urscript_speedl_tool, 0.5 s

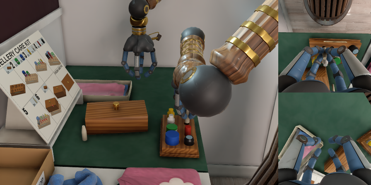R -3 518 1254, 0 100 0, -14 0 -99, 43, tips 0 -31 179, 30 0 179, 0 31 179, -31 0 179. L 175 570 987, 0 100 0, 67 0 -75, 12, tips 0 17 178, 16 0 179, 1 -16 178, -16 0 179. Base. Camera 652, 0 44 90, 100 1 0

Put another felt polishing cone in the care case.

speedl(in_tool([0.000, 0.000, 0.000, 0.00, 0.00, 0.00]), a=5) # right
rq_move(199) # right
set_thumb([0.000, 0.000, 0.000]) # right
set_index([0.000, 0.000, 0.000]) # right
set_middle([0.000, 0.000, 0.000]) # right
set_ring([0.000, 0.000, 0.000]) # right
speedl(in_tool([0.003, -0.006, 0.004, 0.00, 0.00, 0.00]), a=5) # left
rq_move(255) # left
set_thumb([0.000, 0.000, 0.000]) # left
set_index([0.001, -0.001, 0.002]) # left
set_middle([-0.002, -0.003, 0.003]) # left
set_ring([-0.001, 0.002, 0.002]) # left
set_base([0.000, 0.000, 0.000])
